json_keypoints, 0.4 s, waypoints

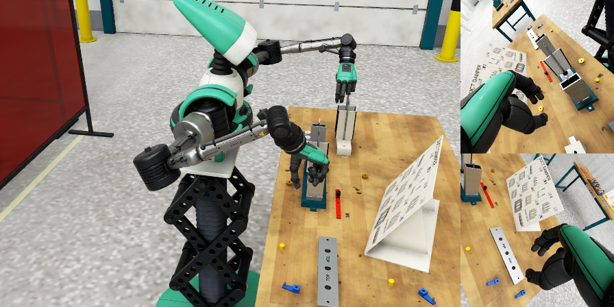R 310 -430 353, -2 0 -100, 82 58 -1, 32, tips 15 23 124, 24 71 125, 6 70 125, -10 40 66, -22 39 60. L 426 325 285, -1 -1 -100, 1 100 -1, 24, tips 15 -28 125, 24 -67 125, 7 -67 125, -10 -41 66, -22 -39 60. Base. Camera 289 -1487 1012, -14 86 -49, 99 16 0
{"right": {"points": [312.0, -429.9, 472.6, 288.8, -445.1, 352.9, 331.4, -415.0, 352.2], "thumb": [15.2, 23.3, 124.2], "index": [23.7, 70.5, 124.9], "middle": [6.0, 70.4, 124.9], "ring": [-10.2, 40.4, 65.7], "little": [-21.7, 38.8, 59.7]}, "left": {"points": [427.7, 326.8, 405.4, 426.6, 347.3, 285.1, 426.2, 303.3, 285.7], "thumb": [14.7, -27.6, 124.5], "index": [23.7, -66.5, 125.0], "middle": [6.8, -66.7, 124.9], "ring": [-10.2, -40.6, 65.6], "little": [-21.6, -38.6, 59.6]}, "base": [0.0, 0.0, 0.000]}

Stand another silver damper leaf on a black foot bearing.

{"right": {"points": [312.3, -429.9, 472.7, 289.0, -445.1, 353.1, 331.8, -414.9, 352.3], "thumb": [15.3, 23.3, 124.2], "ring": [-10.3, 40.7, 65.4], "little": [-21.4, 38.8, 59.8]}, "left": {"points": [477.7, 465.2, 381.9, 476.9, 486.6, 261.8, 476.7, 442.1, 262.1], "thumb": [14.8, -26.8, 123.8], "index": [23.6, -66.6, 125.0], "ring": [-10.3, -40.4, 65.6], "little": [-21.3, -38.7, 59.7]}, "base": [0.0, 0.1, 0.000]}
